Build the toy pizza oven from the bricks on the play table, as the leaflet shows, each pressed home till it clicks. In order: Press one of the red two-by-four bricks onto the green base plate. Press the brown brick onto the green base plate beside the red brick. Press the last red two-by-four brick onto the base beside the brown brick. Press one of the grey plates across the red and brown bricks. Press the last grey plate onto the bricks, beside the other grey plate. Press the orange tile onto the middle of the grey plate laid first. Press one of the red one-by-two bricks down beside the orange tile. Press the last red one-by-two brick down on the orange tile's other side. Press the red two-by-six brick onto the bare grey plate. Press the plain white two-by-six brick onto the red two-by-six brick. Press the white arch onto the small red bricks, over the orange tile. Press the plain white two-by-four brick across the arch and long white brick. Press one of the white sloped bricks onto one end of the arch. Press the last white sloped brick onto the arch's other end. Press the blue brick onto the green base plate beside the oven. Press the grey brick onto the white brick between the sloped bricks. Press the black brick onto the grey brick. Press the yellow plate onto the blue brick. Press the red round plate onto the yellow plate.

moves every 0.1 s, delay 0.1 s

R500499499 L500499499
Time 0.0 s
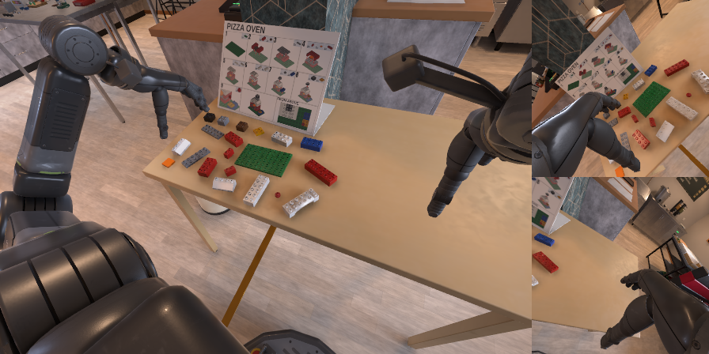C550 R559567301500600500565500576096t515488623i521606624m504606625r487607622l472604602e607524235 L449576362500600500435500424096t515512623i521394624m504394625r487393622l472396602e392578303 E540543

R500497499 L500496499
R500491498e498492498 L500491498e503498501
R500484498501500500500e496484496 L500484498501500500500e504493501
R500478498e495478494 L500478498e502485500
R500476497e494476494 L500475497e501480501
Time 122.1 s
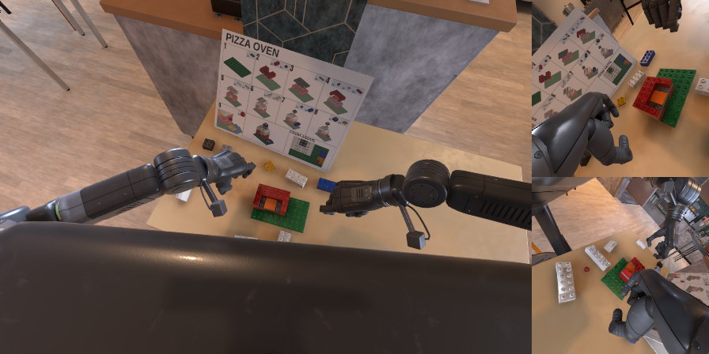C566 R550648289500600500400500510015t518526607i517568608m507544574r490540566l478539560e635568259 L483648312500600500423500436022t516479607i517428608m506456574r490460566l479461559e391602266 E505566

B482516423
B482516424
B483515427
B484514432
B486513438
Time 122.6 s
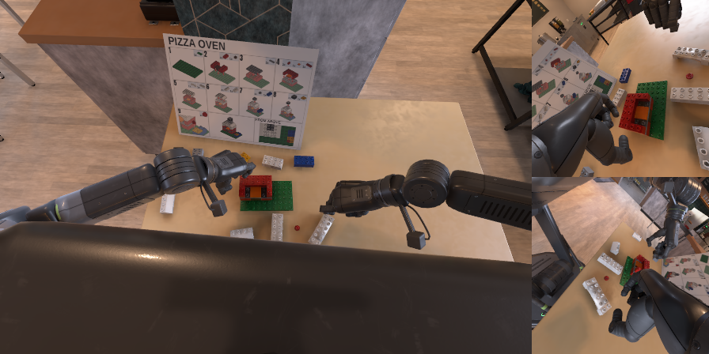C566 R550648290500600500400500510015t518526607i517568608m507544574r490540566l478539560e635568255 L484648312500600500423500436022t516479607i517428608m506456574r490460566l479461559e392602268 E505566

B488511447
B489509456
B491507465
B495505476
B497502487
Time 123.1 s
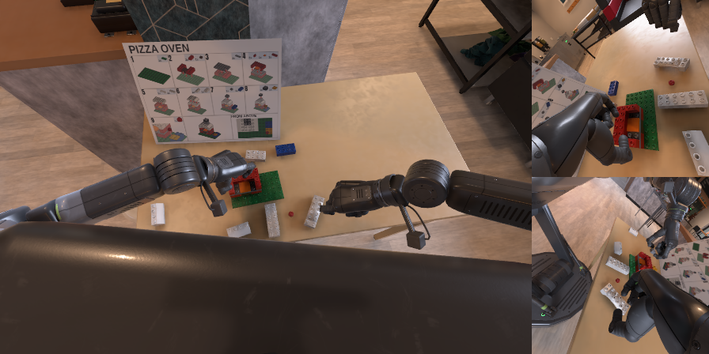C566 R551648290500600500400500510015t518526607i517568608m507544574r490540566l478539560e635568256 L484648312500600500423500436022t516479607i517428608m506456574r490460566l479461559e392602267 E505566

hold
hold
hold
hold
hold
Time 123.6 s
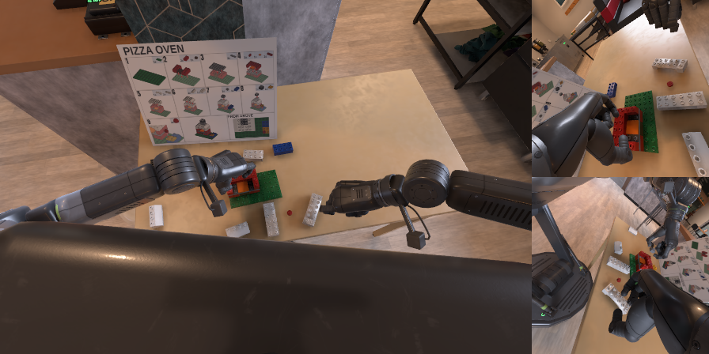C566 R550648289500600500400500510015t518526607i517568608m507544574r490540566l478539560e634568254 L483648312500600500423500436022t516479607i517428608m506456574r490460566l479461559e391602268 E505566

L503494497500503500500
L510490492500506500500
L520496484500513500500
L529507476500519500500
L535517471500523500500
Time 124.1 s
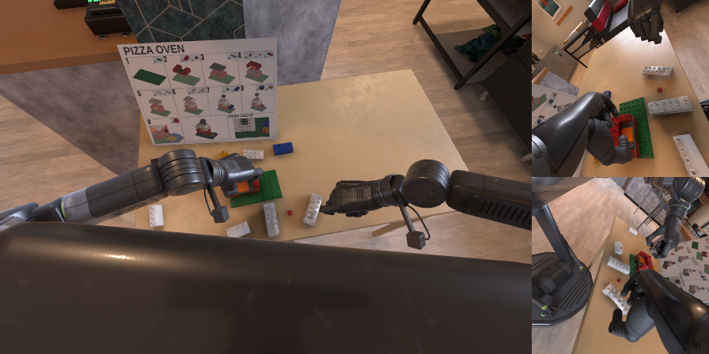C566 R550648289500600500400500510015t518526607i517568608m507544574r490540566l478539560e635568254 L490647307500600500415500448022t516479607i517428608m506456574r490460566l479461559e394603270 E505566

L537523470499524500500
L532526473499521500500
L525526479500517500500
L516524486500511499500
L508519493500505499500
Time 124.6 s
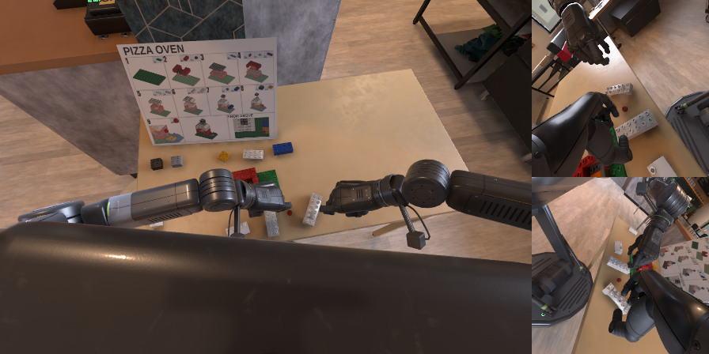C566 R550648289500600500400500510015t518526607i517568608m507544574r490540566l478539560e634568254 L506660293499600500402499482022t516479607i517428608m506456574r490460566l479461559e405610274 E505566

L502511497
L500503499500501500500
hold
hold
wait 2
L498500501
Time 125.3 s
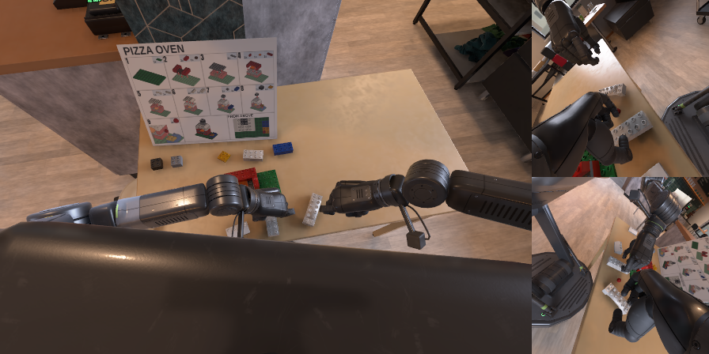C566 R550648289500600500400500510015t518526607i517568608m507544574r490540566l478539560e635568254 L507664292500600500401500486022t516479607i517428608m506456574r490460566l479461559e407612274 E505566

L498500502
hold
L499499501
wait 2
L499504499t501495500i500505500
L499508499499499499500
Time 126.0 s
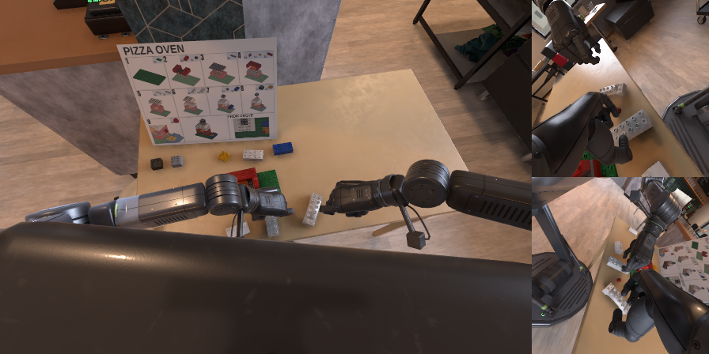C566 R550648289500600500400500510015t518526607i517568608m507544574r490540566l478539560e635568254 L507664292500600500401500486022t516479607i517428608m506456574r490460566l479461559e407611274 E505566

L499508499i500505500
L500506500t500498500i500505500
Li501505500
Lt500498500i501505500
Lt501497500i501505500
